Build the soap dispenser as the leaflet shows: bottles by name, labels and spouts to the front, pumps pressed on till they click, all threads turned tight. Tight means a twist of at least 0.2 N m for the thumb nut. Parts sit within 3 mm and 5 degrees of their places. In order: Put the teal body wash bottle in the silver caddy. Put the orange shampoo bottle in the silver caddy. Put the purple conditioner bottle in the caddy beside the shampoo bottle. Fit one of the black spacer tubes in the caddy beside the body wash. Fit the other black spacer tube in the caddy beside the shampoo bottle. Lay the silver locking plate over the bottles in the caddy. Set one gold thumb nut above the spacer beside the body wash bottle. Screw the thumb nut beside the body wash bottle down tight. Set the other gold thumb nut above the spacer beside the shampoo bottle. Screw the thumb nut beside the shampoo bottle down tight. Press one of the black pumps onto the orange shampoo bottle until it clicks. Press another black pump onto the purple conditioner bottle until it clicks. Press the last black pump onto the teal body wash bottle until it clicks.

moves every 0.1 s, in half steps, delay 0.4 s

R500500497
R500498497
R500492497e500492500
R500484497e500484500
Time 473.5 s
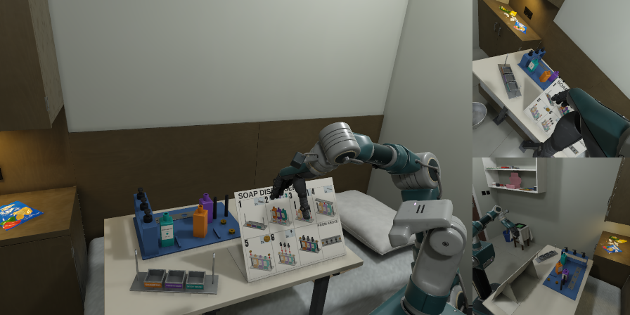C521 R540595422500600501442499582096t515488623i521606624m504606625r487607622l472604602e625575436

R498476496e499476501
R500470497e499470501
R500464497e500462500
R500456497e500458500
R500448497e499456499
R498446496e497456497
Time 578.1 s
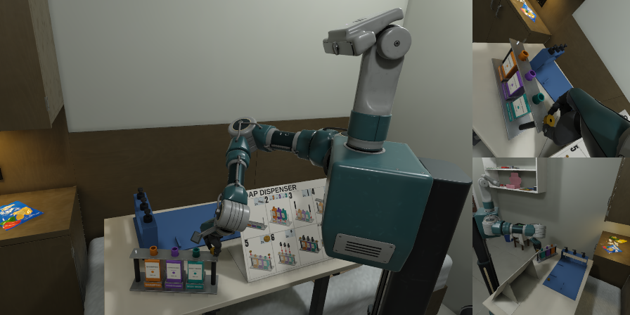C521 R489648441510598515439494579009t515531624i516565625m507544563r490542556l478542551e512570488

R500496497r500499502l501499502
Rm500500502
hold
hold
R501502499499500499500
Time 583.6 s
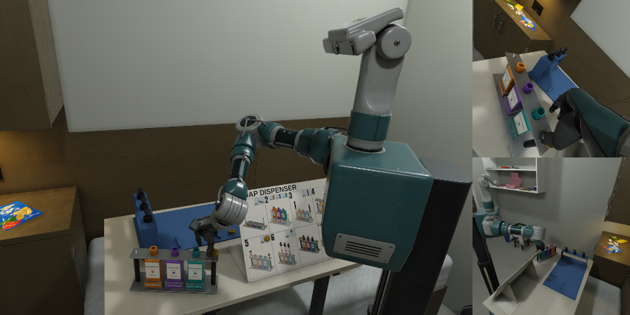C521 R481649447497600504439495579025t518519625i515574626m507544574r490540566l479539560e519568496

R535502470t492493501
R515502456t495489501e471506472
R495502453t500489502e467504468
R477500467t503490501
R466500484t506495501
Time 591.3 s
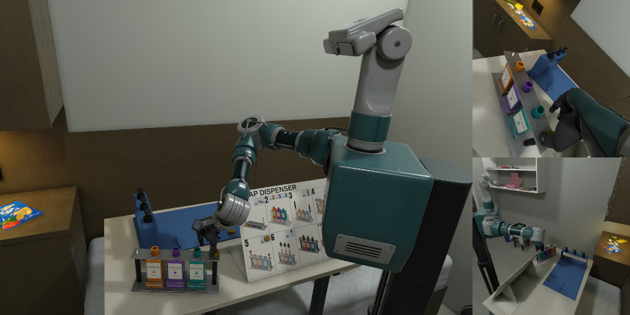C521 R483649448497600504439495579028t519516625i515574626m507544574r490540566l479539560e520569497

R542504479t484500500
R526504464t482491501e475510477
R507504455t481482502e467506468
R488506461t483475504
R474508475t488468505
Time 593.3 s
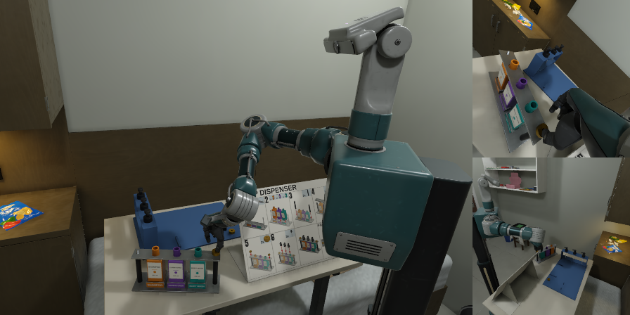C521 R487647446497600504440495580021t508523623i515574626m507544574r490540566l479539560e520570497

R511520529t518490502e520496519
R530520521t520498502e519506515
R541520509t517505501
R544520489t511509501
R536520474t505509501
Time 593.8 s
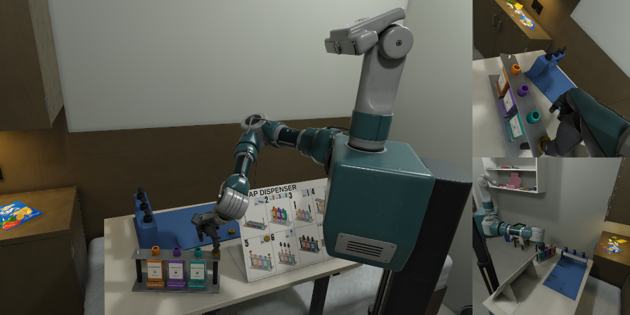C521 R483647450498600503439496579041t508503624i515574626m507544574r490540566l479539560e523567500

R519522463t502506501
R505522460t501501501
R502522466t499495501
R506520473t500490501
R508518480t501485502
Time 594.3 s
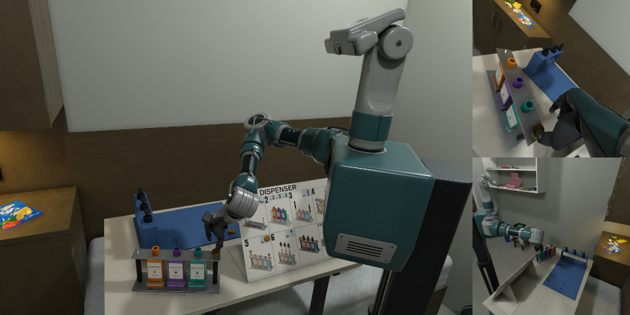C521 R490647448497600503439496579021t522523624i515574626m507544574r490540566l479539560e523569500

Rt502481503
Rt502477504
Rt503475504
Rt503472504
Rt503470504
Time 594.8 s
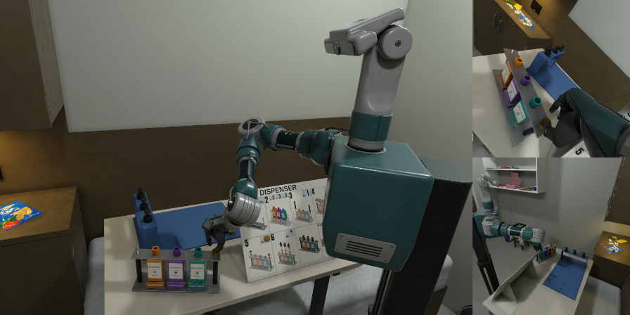C521 R490648444497600504439495579010t516534621i515574626m507544574r490540566l479539560e520572496

Rt503468504
Rt503467503
Rt502478502
R510510493t497508500e496502496
R518516487t497517500
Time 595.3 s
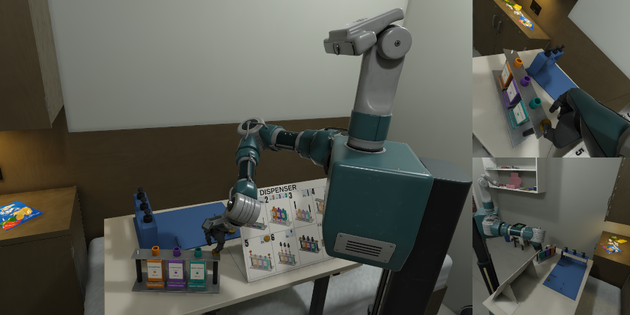C521 R490648444497600504439495579019t516525623i515574626m507544574r490540566l479539560e519572496

R500516489
R472508498t499508499
R461504512
R465504525i501500500
R485504533i501501500
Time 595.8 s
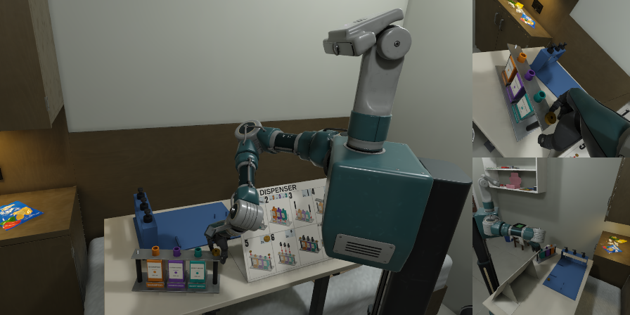C521 R491652441497600505439494579027t515517625i514574626m507544574r490540566l479539560e517574494

R504504540t500504500e528484529
R523504533t498507499i500497499
R536504523t495515499i500492499m500500499r500500499l500500499
R541504503t492521498i501488498m500500497r500500497l501500497
R537504488t489521498i501489498
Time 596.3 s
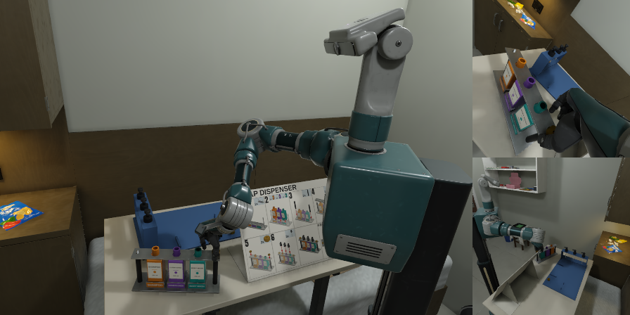C521 R486652446497600504439495579035t521509625i515573625m507544574r490540566l479539560e521572497

R522506474t487515498i501494498m500500497r500500497l501500497
R505504469t489502500i499511501m499500502r500500502l500500502
R501504470t488500500i500510501m499499503r500500502l500500502
R505502474t489497501i500507501e481504479
R505502483t488498500i501503501m500500502r500500502l500500501
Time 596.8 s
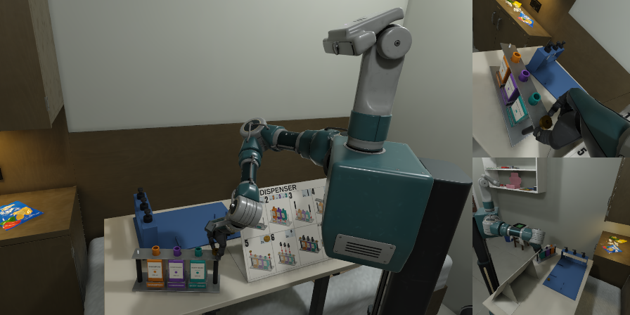C521 R492652446496600504440495580020t528520624i515566624m507544571r490540563l479539557e521573498

Rt492499500i501499500
Rt499500500i501495500
R501500496t504500500i501494500
Ri502492499
Rt503500500i502491499
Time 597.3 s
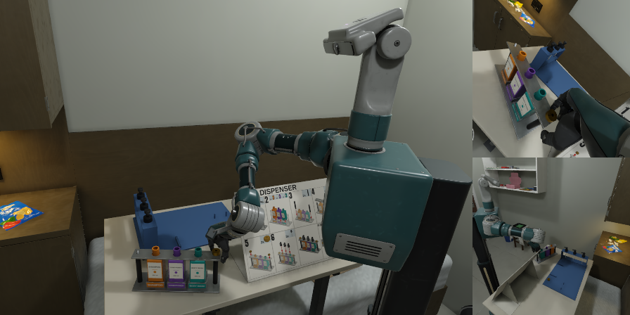C521 R493652442497600505440494579027t510520624i514581626m506543574r490540566l479539559e518575494

Ri502490499
Ri502489499
Ri502488499
Rt500499500i502494499
R498490496500480500500t500504499i501493499m500500499r500500499
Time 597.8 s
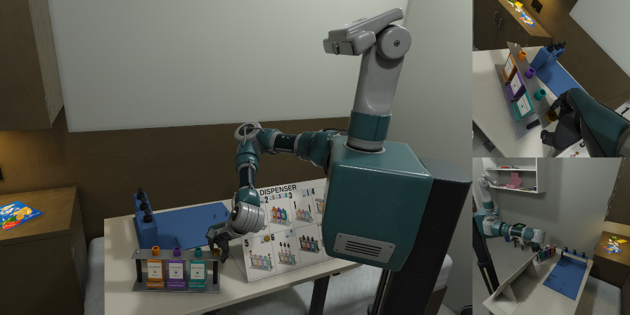C521 R492652442497600505440494579027t515520624i514580626m506543574r490540566l479539559e518575494

R492478500499452499500t501509499i502490499m500500497r500500497l500501498
R490474502497426500500t501512498i502485498l501500497
R499480501497410500500t500496501i500500501m500500499r500500499l501500500e587460574
R504490501499400501500i499504501m500500502r500500502l500500502e622492589
R504494501499396501500l500500502e643508587
R504500501499396501500m500500502e636508566
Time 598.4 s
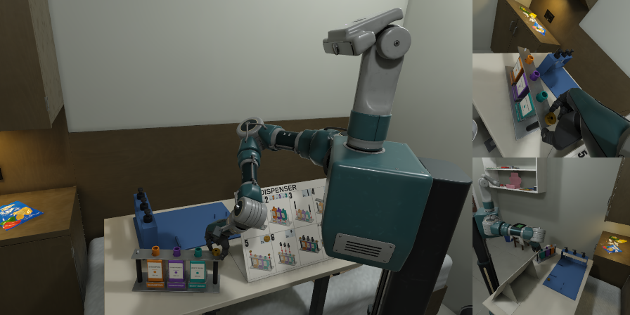C521 R491649442496600504420495559014t516527623i516570624m506543572r490540564l479539558e522568499

R500504500499398501500e606488546
R500508500499406501500e573482528
R500506500499418501500e537478513
R499504499497446503500e519484507
R499500499497476503500
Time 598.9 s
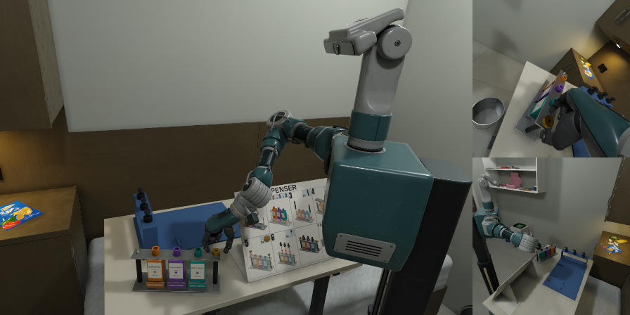C521 R492649443495600500403496475024t515519625i515574625m506543574r490540566l479539559e551567516

hold
hold
R500498497
hold
hold
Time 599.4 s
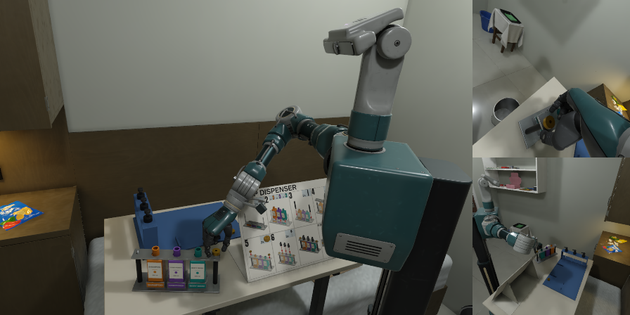C521 R492650443494600498421494439024t515519625i515574625m506543574r490540566l479539559e555564518

R503494497
R503484497e511498503
R503472497e519498507
R503466497
R501474499
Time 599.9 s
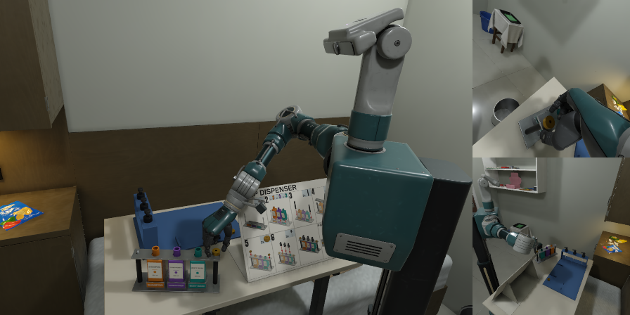C521 R491649443494600497421494439024t515519625i515574625m506543574r490540566l479539559e555564518

R500488497
hold
hold
R499498499i500501500
R496494502t500499500
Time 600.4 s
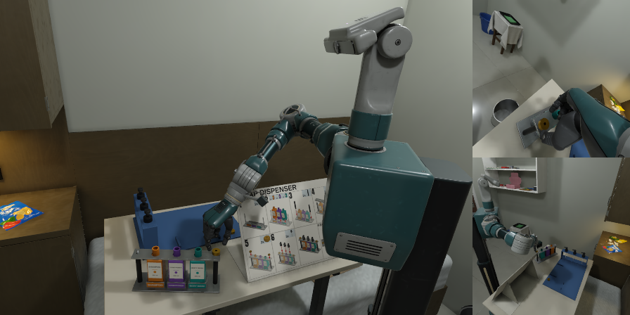C521 R492643443494600497421494440024t515519625i515574625m506543574r490540566l479539559e558562518

R497494500500502500500
hold
R503500497
hold
hold
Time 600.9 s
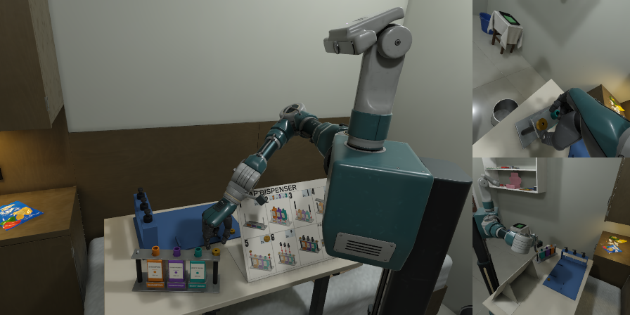C521 R491643444494600497420494440025t515519625i515575625m506543574r490540566l479539559e558561518

R501502499500502500500
R503506500
R503516500
R503524497
R501528496
R501526496
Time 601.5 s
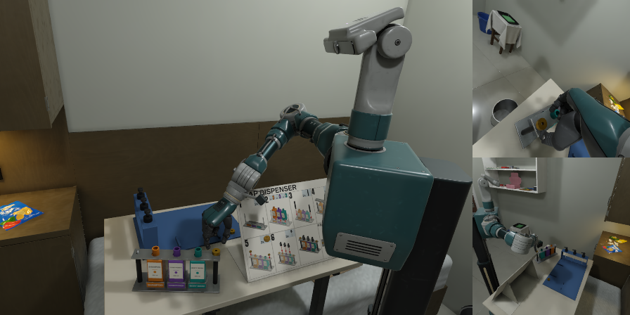C521 R491643444494600497420494441026t515519625i515575625m506543574r490540566l479539559e558562519

R501520499
R501514499
hold
hold
hold
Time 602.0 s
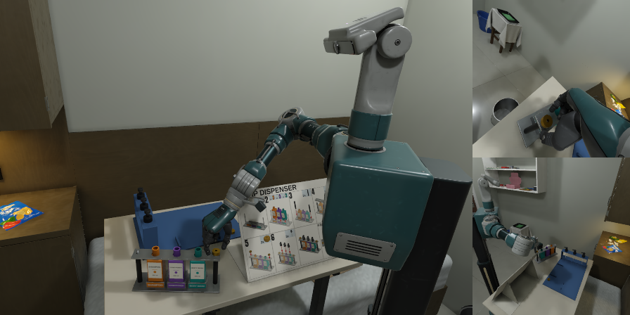C521 R491650444495600497420494441026t515519625i515575625m506543574r490540566l479539559e557566518

R501500496t500506500i500495500
R501498496501502499500
Rt500506500i500495500
R501498496t500505500i500495500
R501500496t500505500i500495500
Rt500505500i500495500
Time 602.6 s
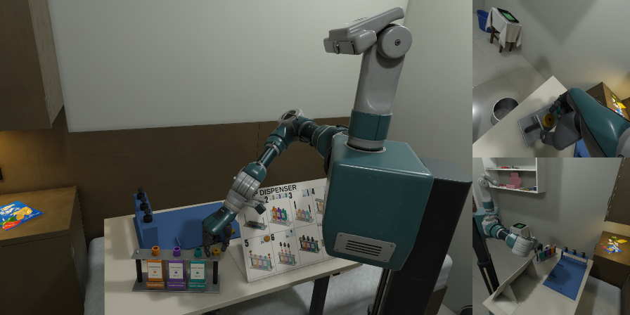C521 R491651444495600498419494441020t515523625i515572625m506543574r490540566l479539559e557567518

Rt499500500i500495500
Ri500494500
Rt500507498i500494498
Rt501515496i501489496m500500497r500500497l500500498
Rt502520494i503484494
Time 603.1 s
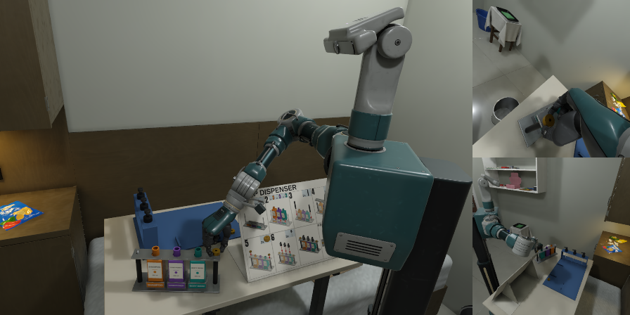C521 R491650444495600498419495442013t515527625i515566626m506543574r490540566l479539559e557567518

Rm500500497r500500497l501500497
R501500496501504501500m500500497r500500497l501501497
R501500496501512501500t501517495m500500497r500500497
R501500496500522500500t500512497i501489497m500500497r500500497l500500498
R501498496500530500500t500508498i500493498m500500497r500500497l500500498
R501498496500540500500t501508498m500500497l500500498
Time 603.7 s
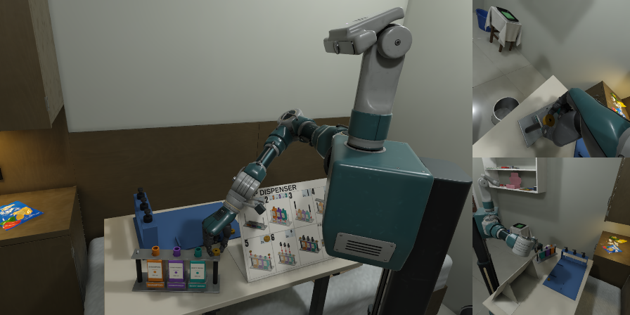C521 R491651444495600498419495442010t516529624i516564625m506543571r490540563l479539557e557567518

R500500494500552500500t502508498m500500497r500501498l500501498
R501500493501558501500t503508498e481540491
R500498492501560501500t504509498m500501498l500501499
R500498492501560501500t504511498i501491498r499501499l500501499
R500500494500562500500t504513497i501489497e451536473
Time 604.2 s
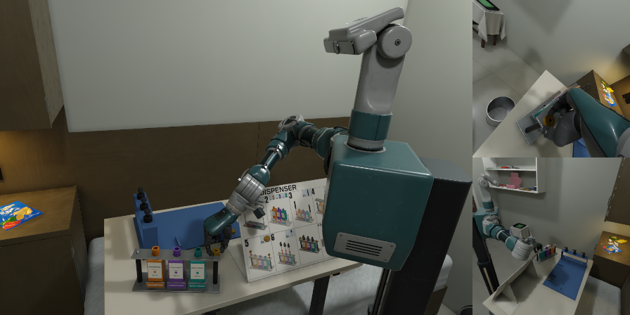C521 R491651443495600499407495464010t513529624i516564625m506543566r491540558l479540553e558575518

R498500493500560500500t504515496i502488496m500501499r499501499l500501499
R498498493501560499500t504516496i502486496r500501499
R498498493503560500500t505517495i503485495
R497500492503560500500i502485495r500501499e444538457
R497498492501560499500e448536456
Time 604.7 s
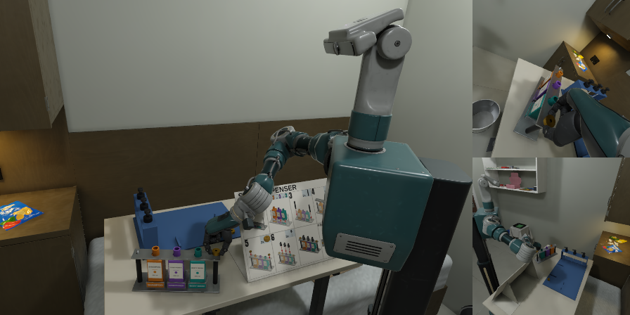C521 R491651443495600501402494517010t514529624i515564625m506544564r490542557l478541551e547585512

R497498492501560499500e455536454
R497498492501560499500e461536454
R497498492501560499500e447504457
R497498492501560499500e427458461
R496498493503560500500e421430464
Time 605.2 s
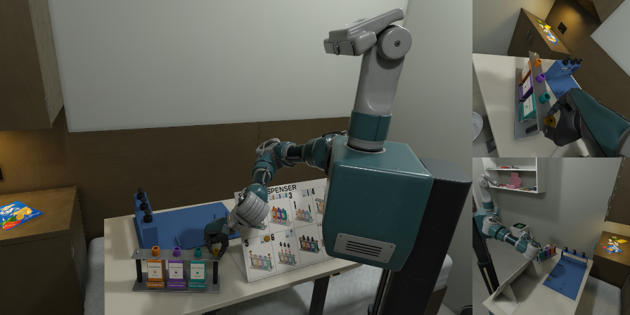C521 R490651443497600504424495565010t513530624i515564625m506545563r490543556l478542551e535595501

R497498494501548501500e443442470
R497496494500526500500t507514496
hold
hold
hold
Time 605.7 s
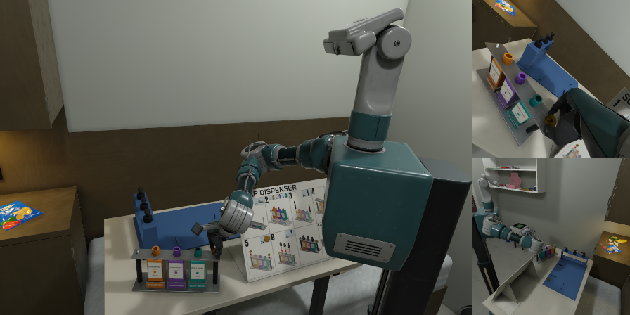C521 R490651443499600506467494594009t513532624i515565625m506545563r490543556l478542551e520588492

R500500497500500500500
hold
hold
hold
Rt505513496i502484495
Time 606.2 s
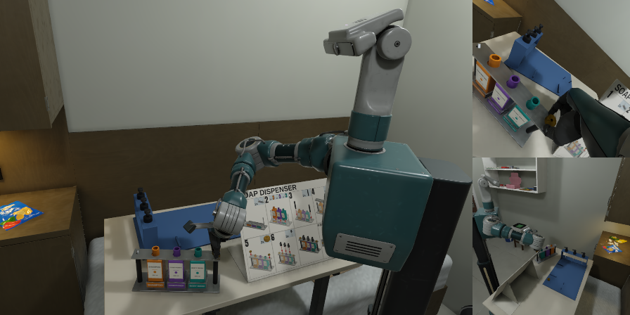C521 R490651443499600505473495596009t514532624i515565625m506545563r490543556l478542551e519587491

R500498494t503506498i501493498
R498498493t500499500i500501500
R497498492500498497500i500501500
Rt500498500i500501500
Rt500497500i500501500
Rt500495500i500502500
Rt500491501i500507500m500499505r500500503l500498504
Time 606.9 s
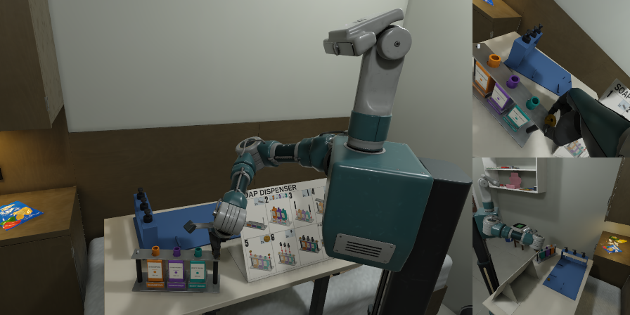C521 R490651443499600505474495596010t514531624i515568625m506545563r490543556l478542551e519587491

Ri501507500m500499506r500499504l500499503
Rt501494501i501503500m500500506r500498507l501498506
Rt501497500m500500506r500499504l500500503
Rm500499505r500501504l500500503
Rm500499504r500500502l500500502
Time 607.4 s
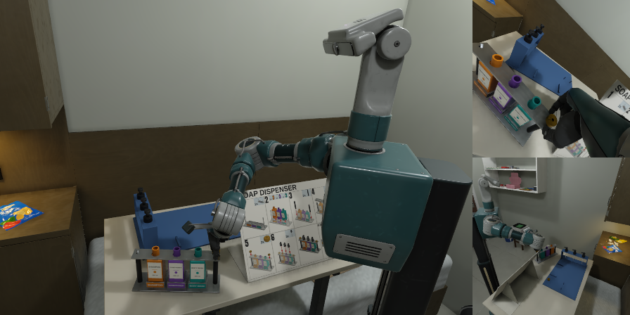C521 R490651442500600505473495596020t514524624i515573626m506544565r490542557l478541553e519587491

R503496497501480501500r500500502e495466509
R504494498500452500500e499442518
R504492498500428500500r500499501l501500501
R506490500500414500500r500499501e535440550
R507492501499404501500e558446561
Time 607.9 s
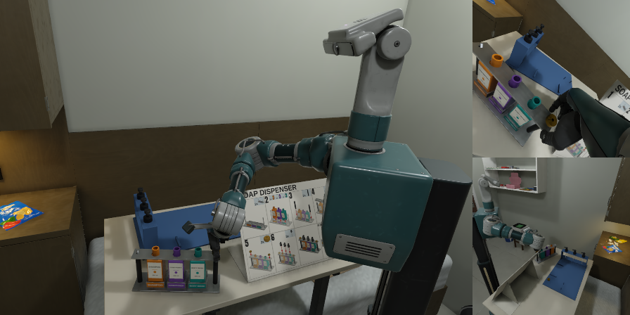C521 R490651442500600505472495596024t515520624i515575626m506543574r490541564l478540558e518585491

R506494500497398500500r500500501l500499501
R506498500499394499500e606464580
R506498500499394499500e625482575
R506504503499396501500e627492564
R503506503499402501500e609496546
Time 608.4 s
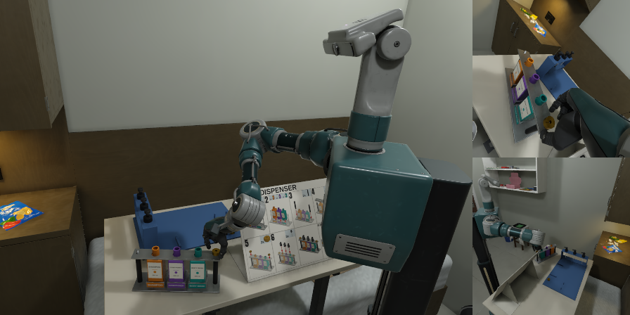C521 R490649442496600504417495555024t515520624i516575626m506543574r490540565l479540559e528571504

R502508504497410500500e577486529
R500508503497422500500e541480515
R497504503496448502500e517480505
R497500500
R499498499499496501500
